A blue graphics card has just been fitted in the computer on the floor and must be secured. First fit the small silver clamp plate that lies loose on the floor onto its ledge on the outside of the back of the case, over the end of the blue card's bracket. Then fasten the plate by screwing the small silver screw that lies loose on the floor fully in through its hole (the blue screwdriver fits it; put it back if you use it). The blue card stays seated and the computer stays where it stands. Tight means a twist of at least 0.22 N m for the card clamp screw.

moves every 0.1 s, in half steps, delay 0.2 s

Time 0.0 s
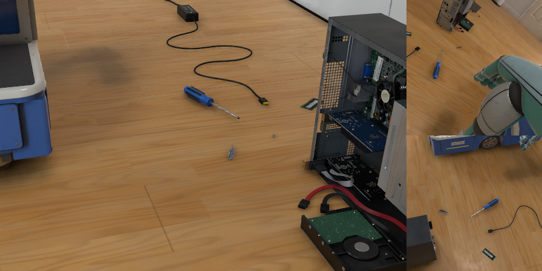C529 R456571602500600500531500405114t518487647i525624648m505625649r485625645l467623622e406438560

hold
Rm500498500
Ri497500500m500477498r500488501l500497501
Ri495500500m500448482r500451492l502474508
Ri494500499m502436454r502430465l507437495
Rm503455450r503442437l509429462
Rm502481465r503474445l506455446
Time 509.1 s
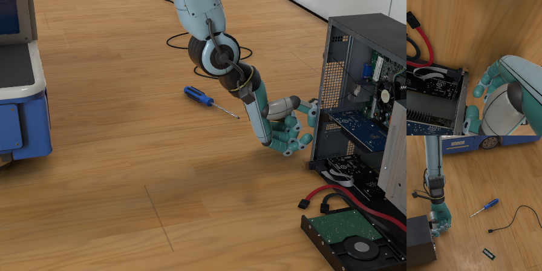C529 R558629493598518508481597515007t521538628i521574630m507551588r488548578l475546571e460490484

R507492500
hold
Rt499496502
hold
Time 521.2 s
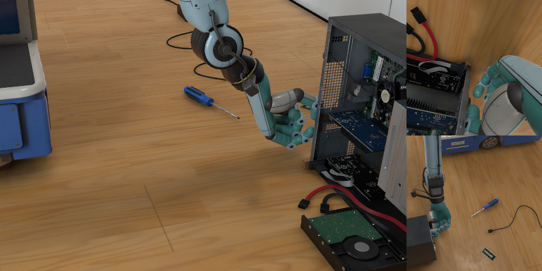C529 R559625493598517508481597515007t521538627i521574630m507551588r488548578l475546571e462486484

R491524504
R495524504
R502520504
R504518505t501513495
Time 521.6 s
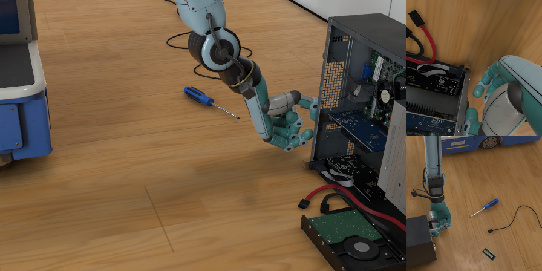C529 R558626493598517508482597515012t520533630i521574630m507551588r488548578l475546571e461488484

R507516504t501514495
R507512504
R505508503
R505504503t502515496
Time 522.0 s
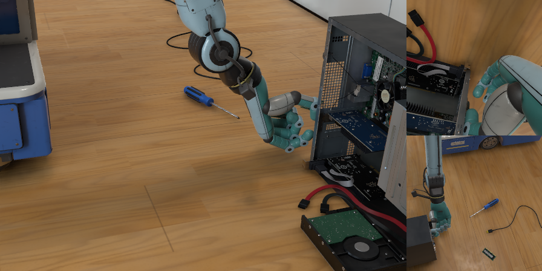C529 R559626493598517508482597515012t520533629i521574630m507551588r488548578l475546571e461488484

R503500502
R502498501
R500498500
R494498501
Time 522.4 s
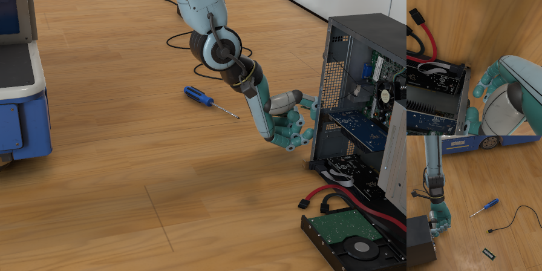C529 R559625493598517508482597515009t521536628i521574630m507551588r488548578l475546571e461487484

R489498503t500510497
R484496507t500508497
R482494510t500506497
Rt500498500
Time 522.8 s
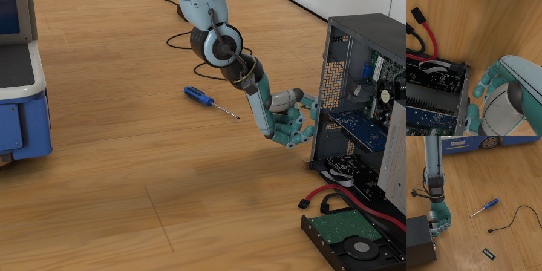C529 R558624493598518508481597515001t521544626i521574630m507551588r488548578l475546571e462485484

Rt500493503
Rt500492503
hold
hold
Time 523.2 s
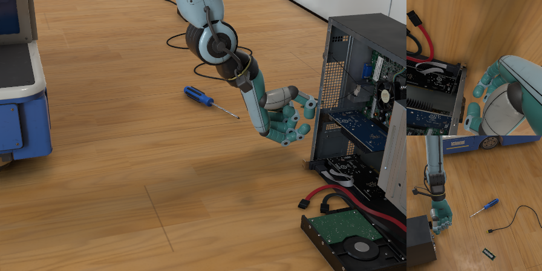C529 R557624494598518508481597515005t521540627i521574630m507551588r488548578l475546571e462484485

R500506500
R500514500
R502522501
R505526503
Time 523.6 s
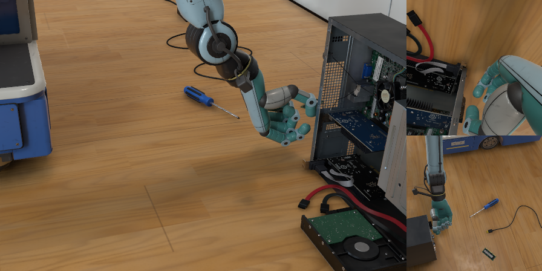C529 R557624494598518508481597515007t521538628i521574630m507551588r488548578l475546571e461485485

R508522502
R509516501
R508508498
R504504498
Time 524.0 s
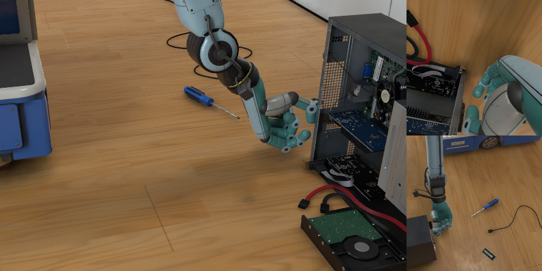C529 R558628494598518508481597515007t521538628i521574630m507551588r488548578l475546571e460489485

hold
hold
hold
R501498498
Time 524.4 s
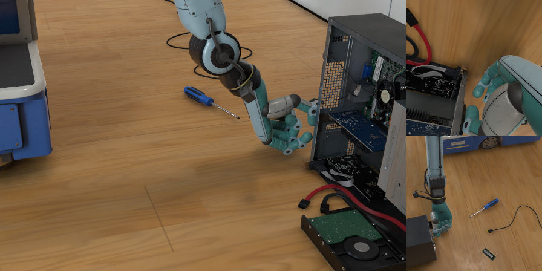C529 R559628494598518508481597515007t521538628i521574630m507551588r488548578l475546571e460490485

hold
hold
R501500498
hold
hold
R501500498
hold
Rt500499500
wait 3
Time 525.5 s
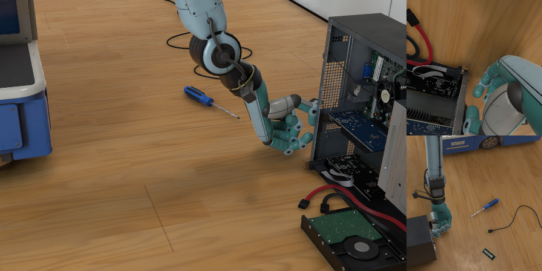C529 R559628494598518508481597515008t520537628i521574630m507551588r488548578l475546571e460490485

R501498498
hold
hold
R502500497
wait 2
Rt502499501
R501498498
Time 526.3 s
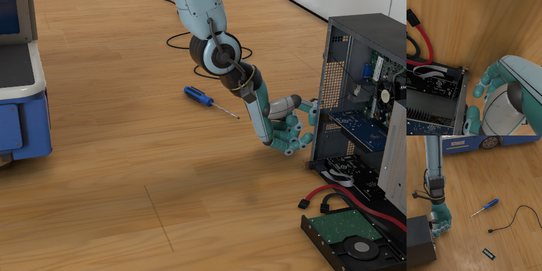C529 R559628493598518508481597515008t519537627i521574630m507551588r488548578l475546571e460490484

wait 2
Rt503499501
hold
R502500497
hold
Rt504499501
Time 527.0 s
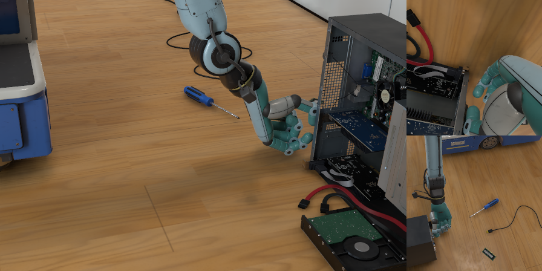C529 R559628493598518508481597515007t520538628i521574630m507551588r488548578l475546571e460490484

hold
hold
R503496495
R503494495t505498501
hold
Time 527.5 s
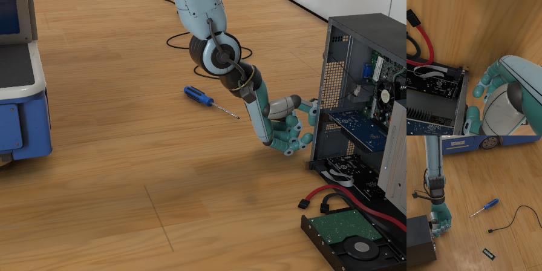C529 R559628493598518508481597515008t519537628i521574630m507551588r488548578l475546571e460490484

Rt505498502
Rt505497502
hold
Rt506496502
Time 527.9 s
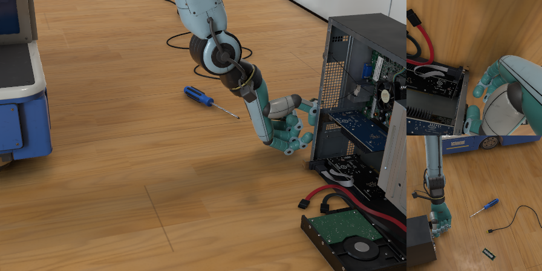C529 R559628493598518508481597515006t520539628i521574630m507551588r488548578l475546571e460490484

hold
hold
R502496497t506495502
R502494497
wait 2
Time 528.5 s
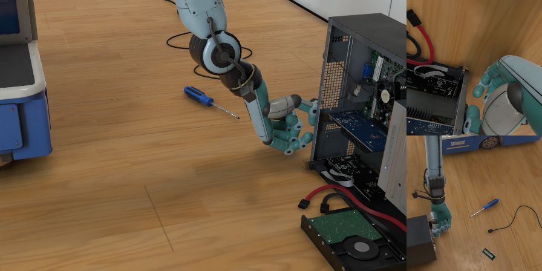C529 R559628493598518508481597515006t520539628i521574630m507551588r488548578l475546571e460489485

Rt506494501
hold
Rt506494502
hold
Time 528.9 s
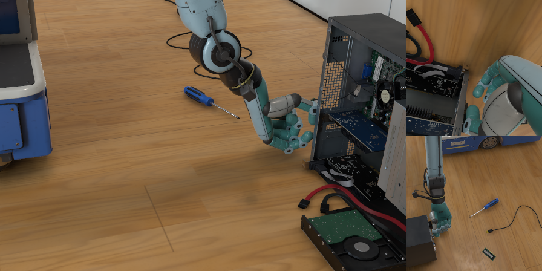C529 R559628493598518508481597515007t520538628i521574630m507551588r488548578l475546571e461489485

hold
R502496497
R503494495
hold
Rt506495502
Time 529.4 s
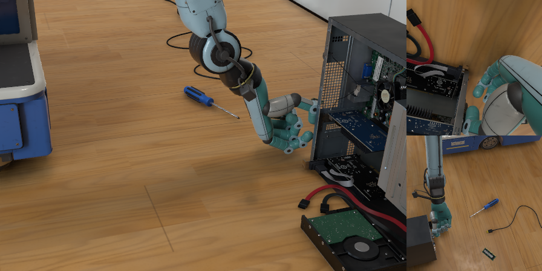C529 R559627494598518508481597515008t521537628i521574630m507551588r488548578l475546571e461489485

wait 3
R501496498
Rt506496503
R500494500
R501496498
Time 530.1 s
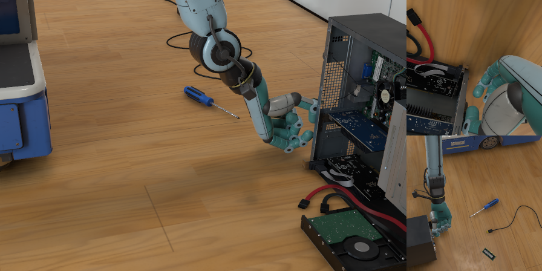C529 R559627494598518508481597515008t521537628i521574630m507551588r488548578l475546571e461488485

hold
Rt504496501
hold
Rt504497501
Rt503497501
R502496497
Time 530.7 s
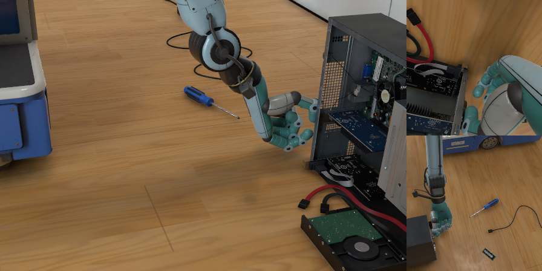C529 R558627494598518508481597515009t522536628i521574630m507551588r488548578l475546571e461488485

R502494497
Rt503498500
Rt502498500
hold
hold
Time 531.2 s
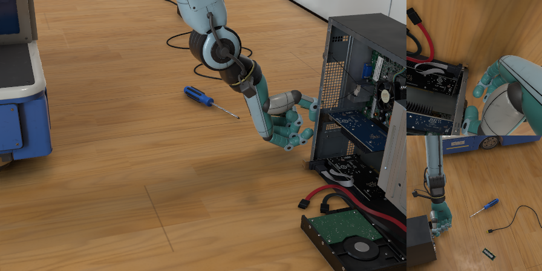C529 R559626494598518508481597515009t522536627i521574630m507551588r488548578l475546571e461487485

R497496498
R494492499t501499500
R490488501
R488486504t499501500
R490488505t498502500
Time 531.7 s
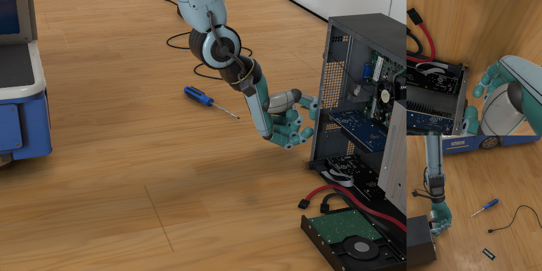C529 R558625493598518508481597515010t523535628i521574630m507551588r488548578l475546571e461486485

R493492503
hold
hold
hold
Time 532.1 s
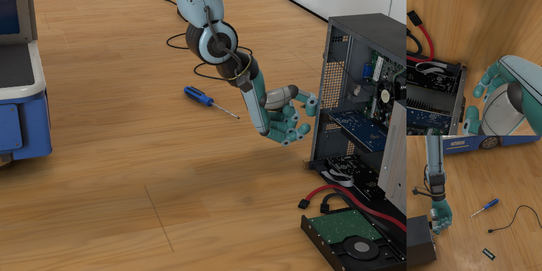C529 R557624494598518508481597515008t521537628i521574630m507551588r488548578l475546571e462484485

R503508502
R507516504
R507522504
R505522503
R504520500
R506516499
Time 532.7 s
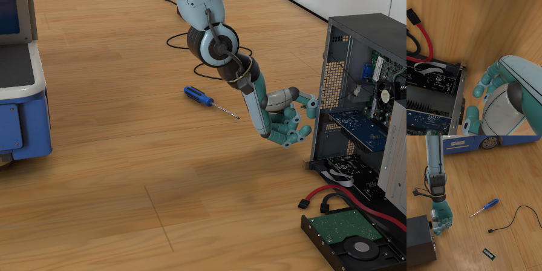C529 R558626495598518508481597515008t521537628i521574630m507551588r488548578l475546571e461487485

R506512494
R502508492
R504502490
R505496491
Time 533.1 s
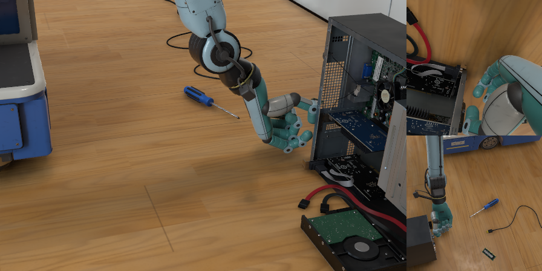C529 R558628494598518508481597515008t521537628i521574630m507551588r488548578l475546571e460490485

R503492495
R501490498
R502486501t501499501
R501486503
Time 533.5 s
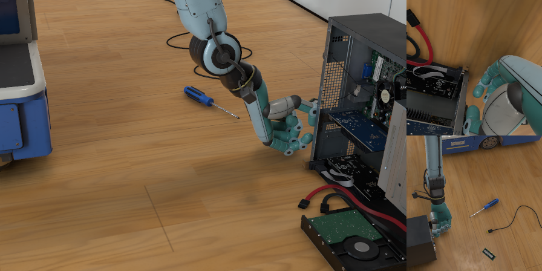C529 R559628493598518508481597515007t520538627i521574630m507551588r488548578l475546571e461490484

R501486503t501497502
R498490503
R495494504
R493498507
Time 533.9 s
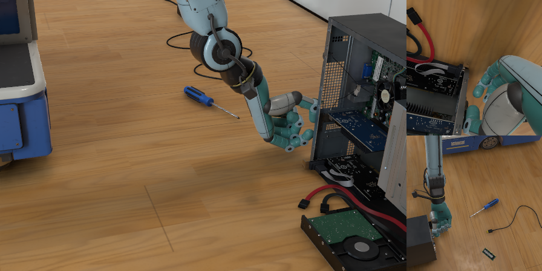C529 R559626494598518508481597515008t521537628i521574630m507551588r488548578l475546571e461487485

R493506507t500501499
R497512505
R501516503
R504516498
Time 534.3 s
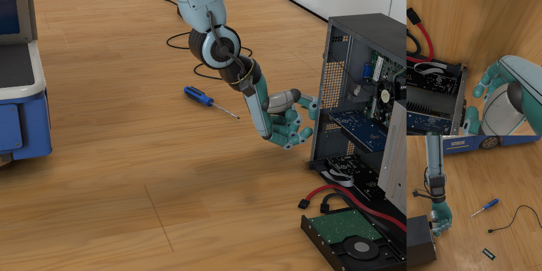C529 R558626494598518508481597515008t521537628i521574630m507551588r488548578l475546571e461488485

R505512496
R502508492
R505500491
R505496491
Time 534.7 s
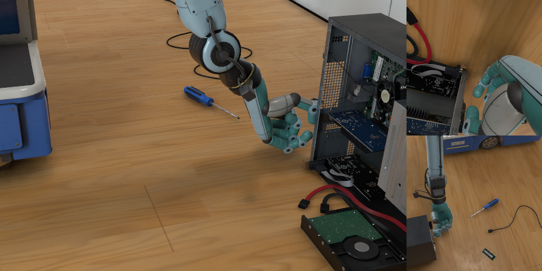C529 R558629494598518508481597515008t521537628i521574630m507551588r488548578l475546571e460490485

R503494495
R501490498
R502486501t501499501
R501484503
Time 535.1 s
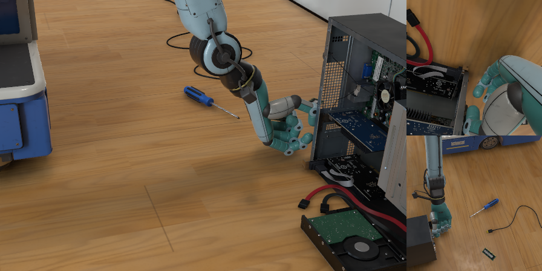C529 R559628493598518508481597515007t520538627i521574630m507551588r488548578l475546571e460490484

R501486503
R498490503t501497501
R495494504
R493498507t500499500
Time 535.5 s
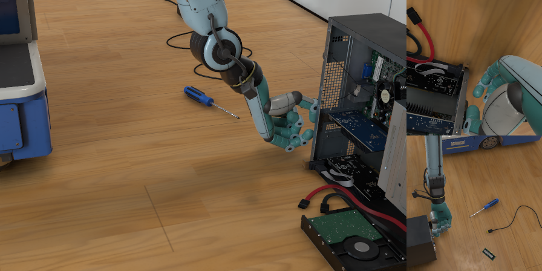C529 R559626494598518508481597515007t520538628i521574630m507551588r488548578l475546571e461488485

R494506506t500501500
R497512505
R501516503
R504516500
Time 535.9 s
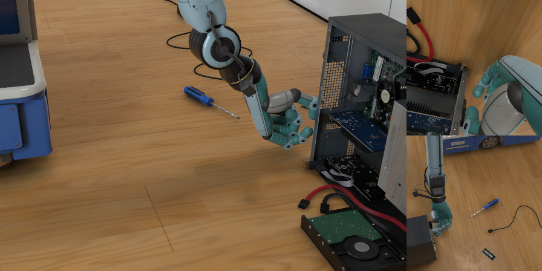C529 R558626494598518508481597515009t521536628i521574630m507551588r488548578l475546571e461488485

R505512496
R502508492
R504500490
R505496491
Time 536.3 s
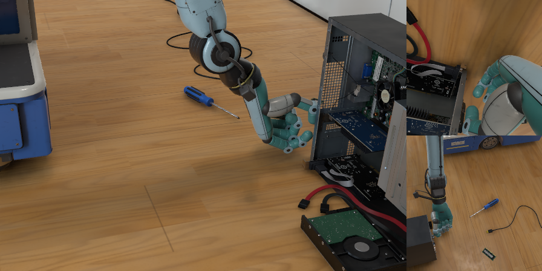C529 R558629494598518508481597515008t521537628i521574630m507551588r488548578l475546571e460490485

R503494495
R502490497
R502486501t501499500
R502484501
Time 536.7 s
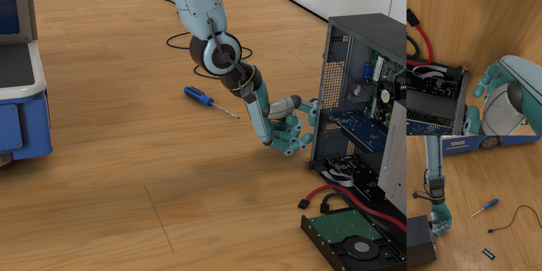C529 R559628493598518508481597515007t520538628i521574630m507551588r488548578l475546571e460490485

R501484503
R499488502t501498501
hold
hold
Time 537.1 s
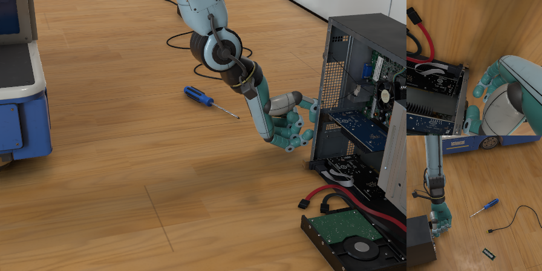C529 R559626494598518508481597515008t521537628i521574630m507551588r488548578l475546571e461487485

hold
Rt500501500
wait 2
R498500503
R496502507
R495508509
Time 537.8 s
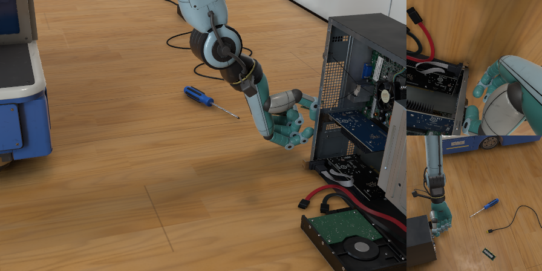C529 R559626494598518508481597515008t521538628i521574630m507551588r488548578l475546571e461487485

R497512505
R499516502
R504516498
R505512496
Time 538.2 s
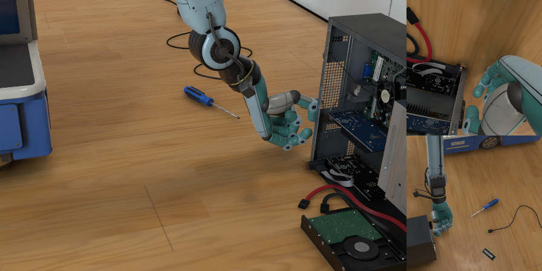C529 R558627495598518508481597515008t521538628i521574630m507551588r488548578l475546571e461488485

R502508492
R505500491
R505496491
R503494495t500499500
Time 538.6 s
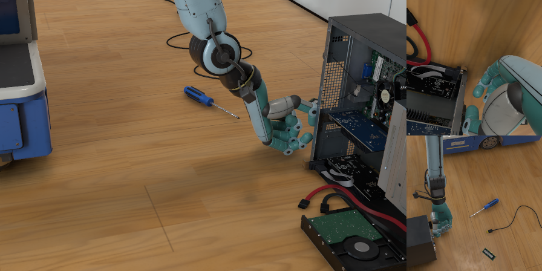C529 R559629494598518508481597515007t521538628i521574630m507551588r488548578l475546571e460491485

R501490498
R502486501
R502484501
R501486503t501498501
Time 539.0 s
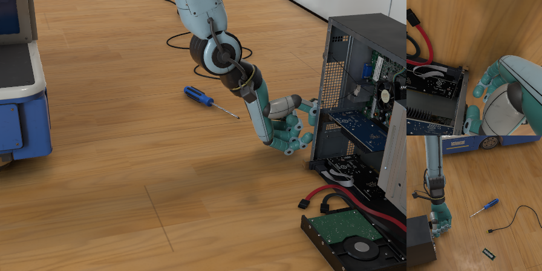C529 R559628493598518508481597515007t520538627i521574630m507551588r488548578l475546571e461489485

R498488503
R494494506
R493498507
R496506507t500501500
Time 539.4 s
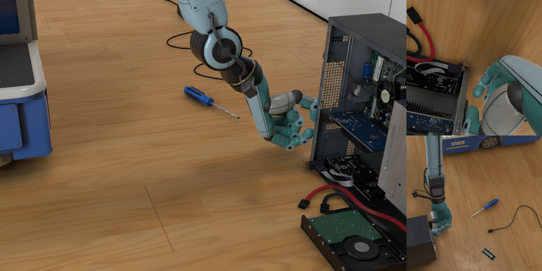C529 R559626494598518508481597515008t521537628i521574630m507551588r488548578l475546571e461487485

R497512505
R502516501
R504516498
R505512496
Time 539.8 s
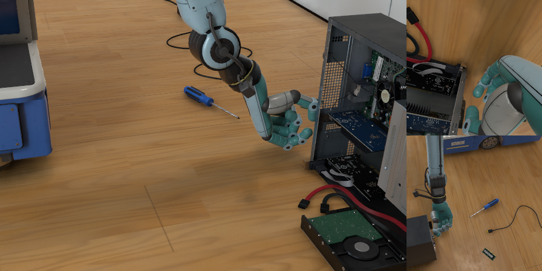C529 R558627495598518508481597515008t521537628i521574630m507551588r488548578l475546571e461488485

R502508492
R505500491
R505496491
R503494495
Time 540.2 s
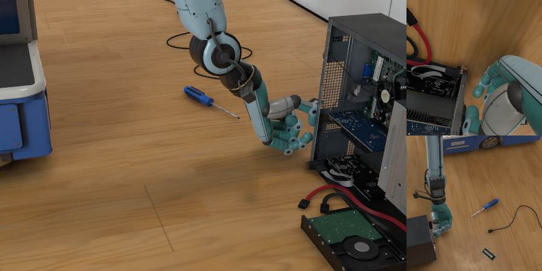C529 R559629494598518508481597515007t520538628i521574630m507551588r488548578l475546571e460491485

R501490498t501499500
R502486501
R502484501
R501484503t501498501
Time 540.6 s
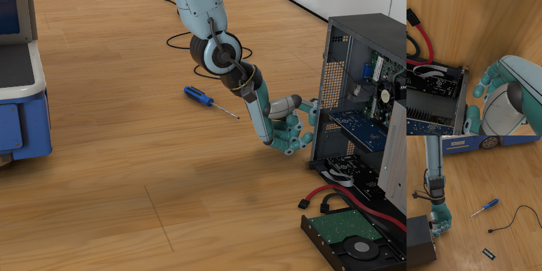C529 R559628494598518508481597515007t520538627i521574630m507551588r488548578l475546571e461489485

R499488502
R496490502t501498501
R493490503t500499500
R489488503t500501500
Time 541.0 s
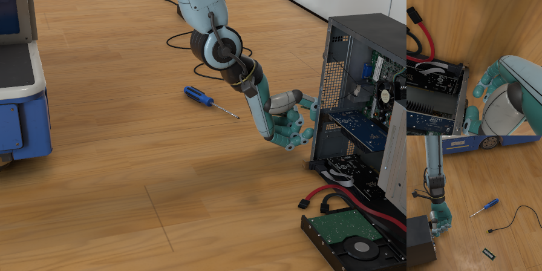C529 R559626494598518508481597515008t521537628i521574630m507551588r488548578l475546571e461487485

R487488502
R488490500t500501500
R493494500
hold
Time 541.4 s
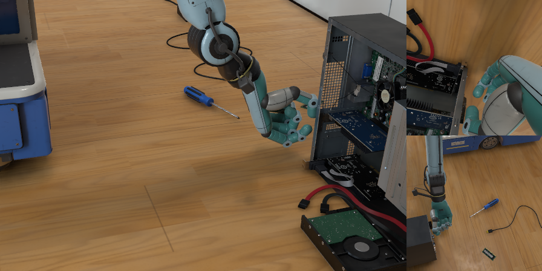C529 R557624494598518508481597515008t521537628i521574630m507551588r488548578l475546571e462484485

hold
hold
R487500499
R473502498
R460506496
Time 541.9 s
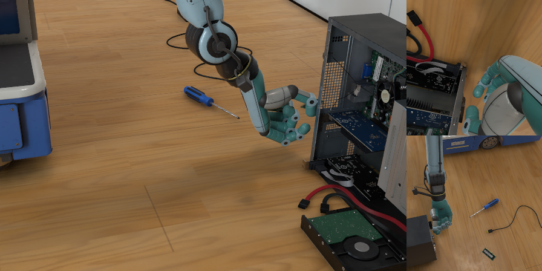C529 R557624494598518508481597515008t521537628i521574630m507551588r488548578l475546571e462484485

R457506497
R469504497
hold
R493500500
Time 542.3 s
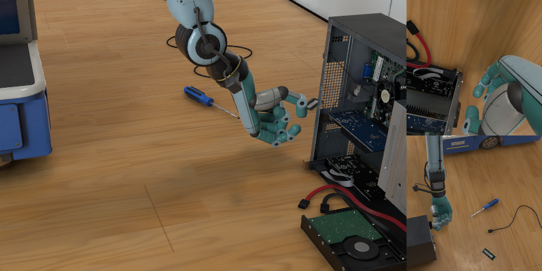C529 R551624494598518508481597515008t521537628i521574630m507551588r488548578l475546571e461482485

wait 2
R500500500
Ri500501500
Rt514505502i498512506m500502504r500499502
Rt541526499i497539511m498513538r500497517l500499505
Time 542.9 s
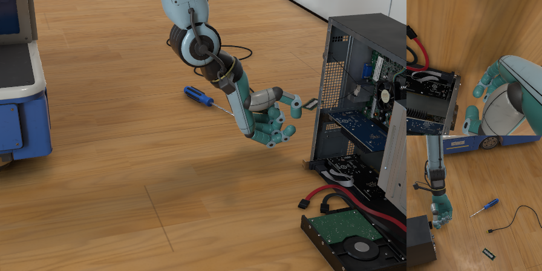C529 R550625494598518508481597515008t521537628i521575630m507551588r488548578l475546571e460482485

Rt553547486i503570502m496564561r496528555l496509535
Rt541562469i507572485m498617534r491589557l485551552
Rt509562459i512553475m500614491r491624514l473590528
Rt489542471i509534478l481583497
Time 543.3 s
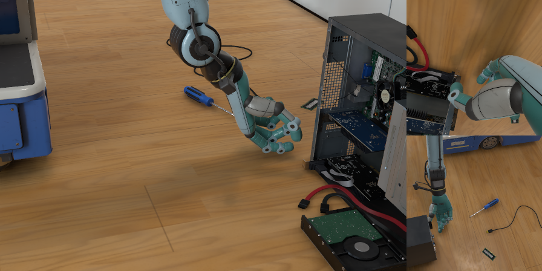C529 R550624494598518508481597515026t578581617i521635639m504616652r484577637l470557610e460482485

Rt491520483i504521486m500526485r500529485l494542484
Rt493502500i500505498m499511494r501503497l501515489
R473536498t496483512i496474515m498473506r501482508l501497502
Rt486465518i495437519m499420486r505425507l507458516
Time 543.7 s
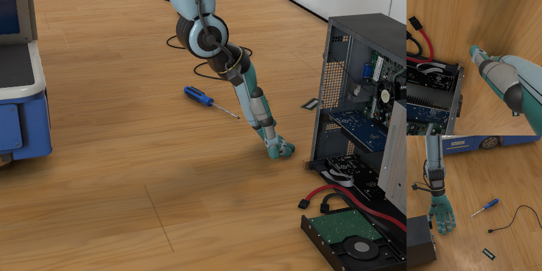C529 R552621494598517509481597517009t571622587i524648634m506650645r479657630l452639608e462479485

Rt474451511i497422511m502407449r509398467l517414497
Rt464449496i501433499m503437445r507419441l519418462
Rt473465493i502467495r504468450l505454450
R500500500t483481494i501490497l505489470
